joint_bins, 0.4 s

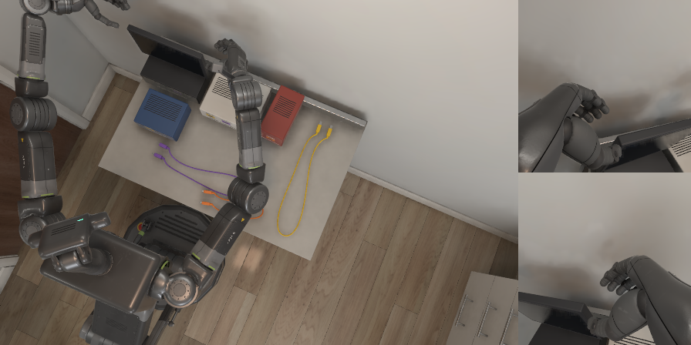R joints 94 14 -35 58 -116 73 -131, 709 -41 280, 3 76 -65, 100 -4 1, 50, tips 15 14 125, 21 79 126, 4 79 126, -13 80 122, -27 82 109. L joints 112 28 -63 18 111 -77 8, 720 274 280, -2 -77 -64, -100 3 0, 50, tips 15 -14 124, 21 -79 126, 4 -79 125, -12 -80 122, -27 -82 109. Torso joints 195. Base. Camera 291 -361 1363, 14 6 -99, 39 -92 0

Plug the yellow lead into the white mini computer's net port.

128 128 128 127 128 128 127 141 128 127 128 128 130 129 128 129 128 128 128 128 128 128 128 126 132 128 138 128 131 133 133 128 128 128 128 128 128 128 128 128 128 128 128 128 128 128 128 128 128 128
